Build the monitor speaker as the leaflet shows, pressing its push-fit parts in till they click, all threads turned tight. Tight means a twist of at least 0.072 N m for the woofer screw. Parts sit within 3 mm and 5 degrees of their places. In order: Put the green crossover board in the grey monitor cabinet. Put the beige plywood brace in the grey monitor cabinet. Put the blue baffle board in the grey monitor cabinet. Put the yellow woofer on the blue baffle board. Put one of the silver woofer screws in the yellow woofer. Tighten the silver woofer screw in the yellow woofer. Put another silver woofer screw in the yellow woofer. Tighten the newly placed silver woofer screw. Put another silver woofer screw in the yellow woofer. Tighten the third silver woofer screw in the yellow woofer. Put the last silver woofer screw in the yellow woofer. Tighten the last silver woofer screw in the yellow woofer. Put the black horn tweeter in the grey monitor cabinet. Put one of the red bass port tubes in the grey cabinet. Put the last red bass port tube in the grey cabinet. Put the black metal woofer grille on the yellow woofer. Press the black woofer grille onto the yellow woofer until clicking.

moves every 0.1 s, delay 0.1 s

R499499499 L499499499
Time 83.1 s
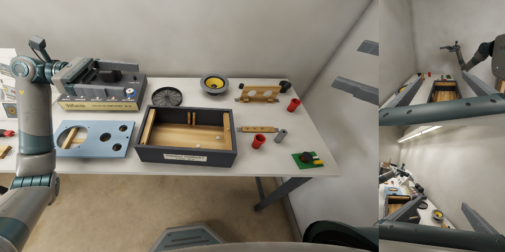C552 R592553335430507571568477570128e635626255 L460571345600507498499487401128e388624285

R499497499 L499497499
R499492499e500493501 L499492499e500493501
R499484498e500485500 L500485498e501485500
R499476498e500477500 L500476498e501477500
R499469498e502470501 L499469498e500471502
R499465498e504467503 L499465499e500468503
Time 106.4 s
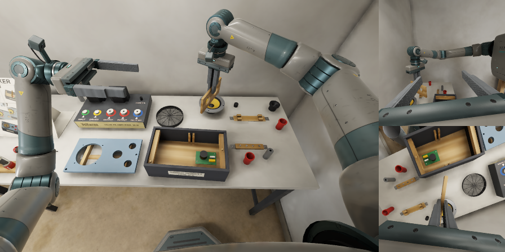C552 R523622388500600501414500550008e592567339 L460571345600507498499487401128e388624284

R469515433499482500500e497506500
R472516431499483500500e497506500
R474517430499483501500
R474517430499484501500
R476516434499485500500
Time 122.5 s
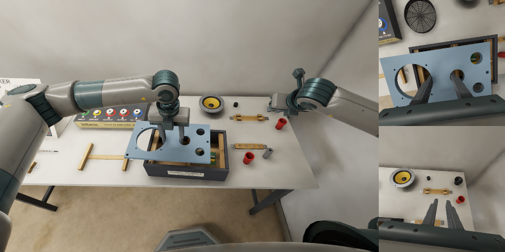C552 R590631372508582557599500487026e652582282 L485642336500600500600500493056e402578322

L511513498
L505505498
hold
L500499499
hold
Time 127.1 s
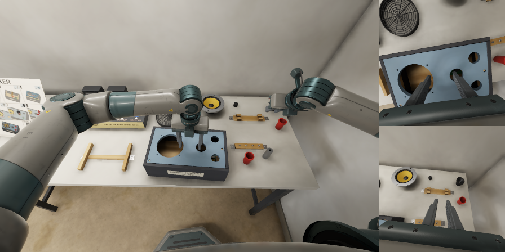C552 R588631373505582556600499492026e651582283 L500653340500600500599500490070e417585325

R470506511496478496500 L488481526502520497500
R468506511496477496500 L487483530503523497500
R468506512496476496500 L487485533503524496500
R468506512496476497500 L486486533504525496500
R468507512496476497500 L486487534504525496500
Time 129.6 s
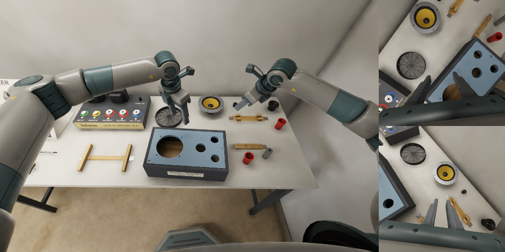C552 R558639386478591536573491567026e635589305 L490639368512599506570496429070e406573326

B542506460
B545506458
L499498498 B543505460
B536504466
B525503476
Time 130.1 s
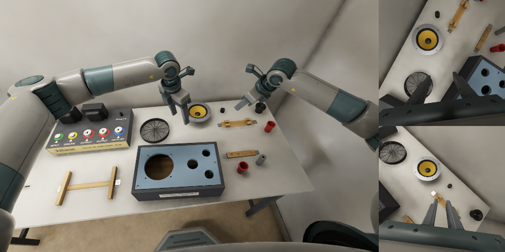C552 R558640385478591535573492568026e635589303 L490640367512599505570495429070e407572324

B512502488
hold
hold
hold
hold
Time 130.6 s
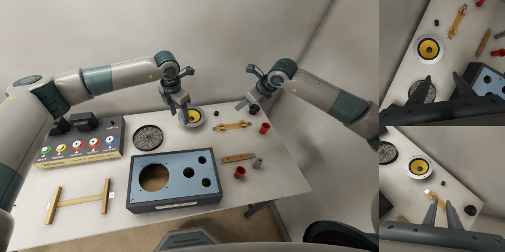C552 R558639385478591536573491568026e635589304 L490639367512599505570496429070e406572325

hold
hold
hold
hold
hold
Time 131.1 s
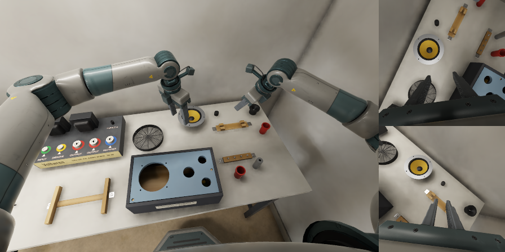C552 R558639385478591535573492568026e635589304 L490640367512599505570495429070e406572324

hold
hold
L498502502500502500508
R499499499500500500540 L496505505501504499500
R498499499500499500540 L493510511502509498500
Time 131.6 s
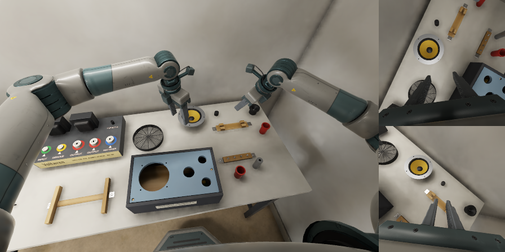C552 R558639385478591535573491568026e635589304 L490640367512599505570495428076e406572325

R496500500500497499540 L489515518503513498500
R491503503499493499500 L486521525504518497500
R486506505499488498500 L484526530504521496500
R481510508498483498500 L483528533505522496500
R477512510498479497500 L482529533505523496500
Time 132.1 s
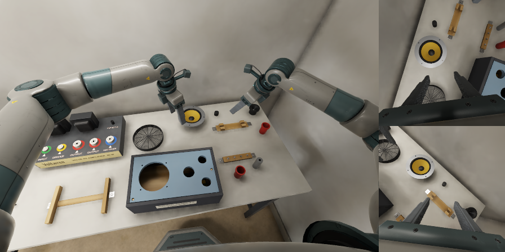C552 R556640386477591533569491572078e633590306 L486646375516599506555496417078e405576324

R474513511497477497500 L484526531505521496500
R473514511497476496500 L485523527505519497500
R472513511497475496500 L489517521504515497500
R473514511497475496500 L492513514503511498500
R473514511497475496500 L495506508
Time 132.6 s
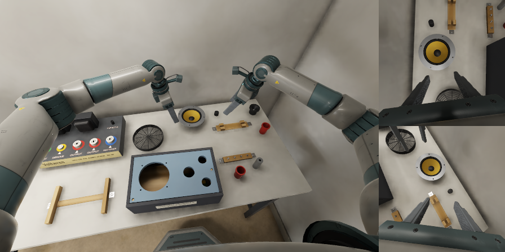C552 R547646390472594522544492590078e624591314 L481657387522597506530499405078e406581322

R474514512497475497500
R474514511497475496500 L498500500501501500500
R474514512497476496500
R474514511497476496500
R475514511497476496500
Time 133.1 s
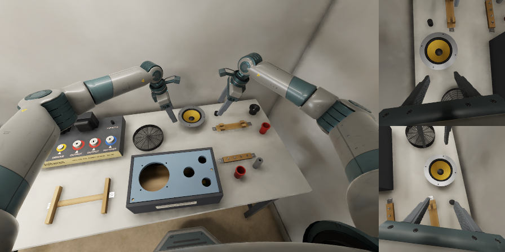C552 R537652395472596507511495599078e610591324 L480659389524597506525500403078e406582322

R477513510498477497500
R479511509498479497500
R484508507499484498500
R488505505499489498500
R494502502500494499500
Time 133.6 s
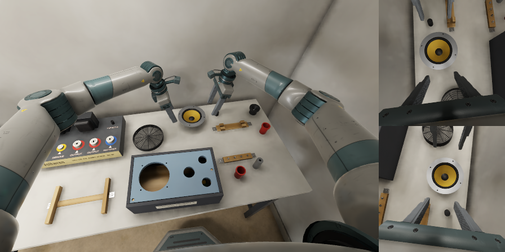C552 R528658400475597496481499598078e594590332 L480659389524597506525500403078e406582322

R497501500500497499500
hold
R499499499
hold
hold
R498502499 L502502499
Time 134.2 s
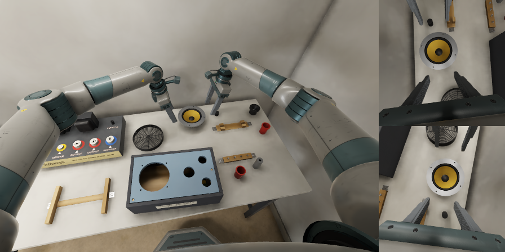C552 R527659401477597494475500597078e590590334 L480659389524597506525500403078e406582322

R497505499 L503505500
R494512498 L506512501
R493517498 L507517502
R492521498 L508521502
R493521498 L506521502500500500500
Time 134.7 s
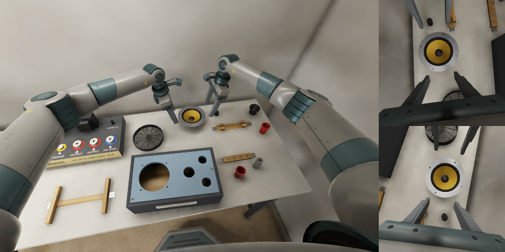C552 R525662401477597494475500597078e588591334 L482663389524597506525500403078e409583322

R494517498 L505517501
R496512498 L503513500
R498507498
R499503498
hold
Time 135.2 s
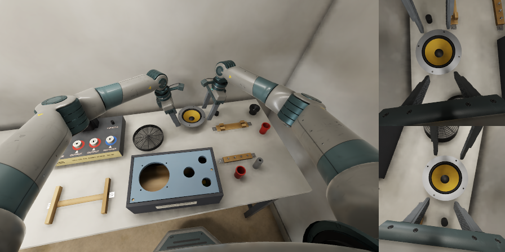C552 R523669400477597494475500597078e586594333 L483669390524597506525500403078e413587322

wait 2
R499499499 L501499499
R498499498 L502499499
R495499498 L504499499
R493498497 L506499500
R492498497 L507499500
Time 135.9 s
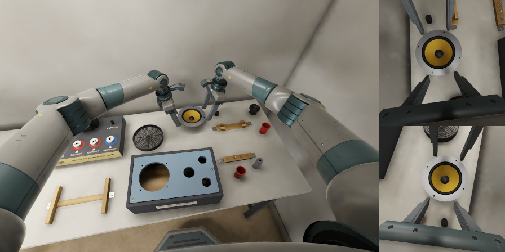C552 R522669400477597494475500597078e585594333 L484669390524597506525500403078e413587322

R491498497 L508499501
R491499496 L508498501
R489499496 L510498502
R487499496 L512498502
R486499496 L513498502
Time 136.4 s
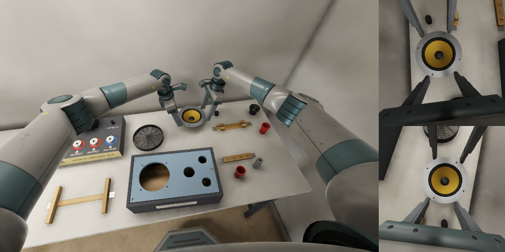C552 R521669400478597494475500597078e584594334 L485669391522597505524500403078e416587323

R485499495 L514498502
hold
hold
hold
R485497495 L514497502
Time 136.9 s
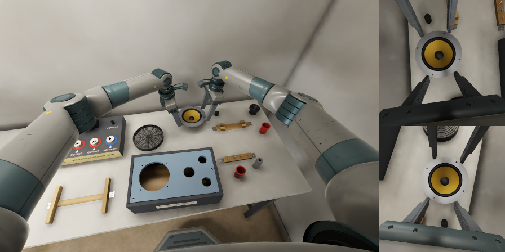C552 R521669400480598495476500597079e584594334 L485669391520598504524499403079e418586324

R485495495 L514494502
R484489495 L513488501
R484481493499500504500 L512480500502500496500
R482470491499501505500 L510469498502501496500
R480461488499502505500 L508460497502502495500
R478455485499503505500 L506453495502503495500
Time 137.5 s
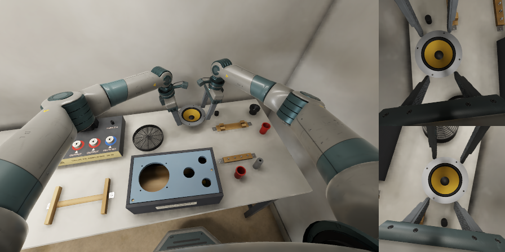C552 R521666399481598495476500597079e585592333 L485666390519598504523499403079e417584323

R477452484499503505500 L505450494502503495500
R476450483499504505500 L504448494501504495500
R476448483499504505500 L504447494501504495500
R476448483499504505500 L504447493501504495500
R476448483500504505500 L504446493501504495500
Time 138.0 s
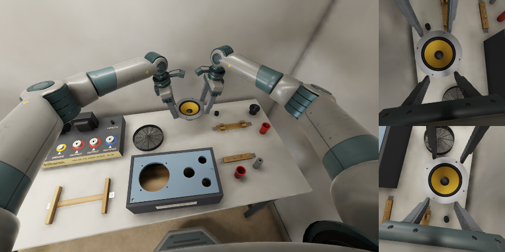C552 R518649395480598496482500598079e589586335 L482650388519598503518499402079e410576324

R476448483500504505500 L504446492501504495500
R476448483500504505500 L504447492501504495500
R476451484500504505500 L505450492501504495500
R477455485 L506455493501503495500
R479464488500502505500e493493504 L508463494501503494500
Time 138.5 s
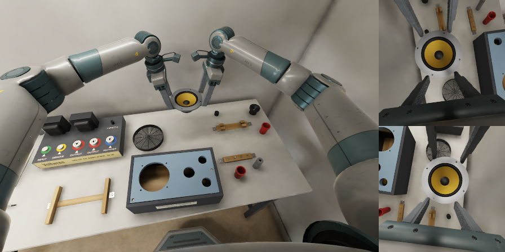C552 R515631391481598498488500599079e591579337 L478631386519598502512500401079e404566324

R481473490 L510472496
R483482492499501506500 L512481497
hold
L514492498
hold
